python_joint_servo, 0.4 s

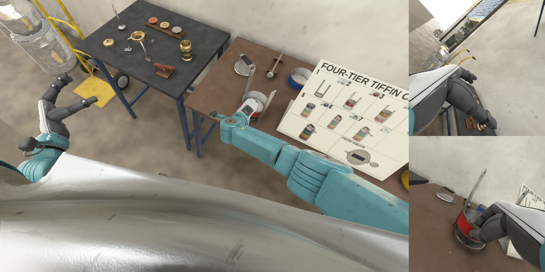R joints 41 -5 -84 42 -27 -68 128, 552 -54 53, 49 -3 -87, 73 -53 43, 0, tips 15 40 124, 21 54 125, 4 52 126. L joints -45 14 25 125 35 11 85, 323 412 316, 91 -41 8, -41 -91 -2, 96, tips 15 12 123, 21 -106 124, 4 -106 125. Torso joints 455. Base. Camera 88 14 691, 43 10 -90, 23 -97 0
right.servo_j([0.722, -0.083, -1.461, 0.734, -0.464, -1.194, 2.235])
right.gripper.move(0.000)
right.move_thumb(0.015, 0.040, 0.124)
right.move_index(0.021, 0.054, 0.125)
right.move_middle(0.004, 0.052, 0.126)
left.servo_j([-0.785, 0.249, 0.443, 2.176, 0.612, 0.190, 1.482])
left.gripper.move(0.096)
left.move_thumb(0.015, 0.012, 0.123)
left.move_index(0.021, -0.106, 0.124)
left.move_middle(0.004, -0.106, 0.125)
torso.move(0.455)
base.move(0.000, 0.000, 0.000)

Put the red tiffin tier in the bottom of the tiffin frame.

right.servo_j([0.710, -0.079, -1.463, 0.761, -0.472, -1.219, 2.233])
right.move_thumb(0.015, 0.055, 0.118)
right.move_index(0.020, 0.043, 0.120)
right.move_middle(0.004, 0.046, 0.123)
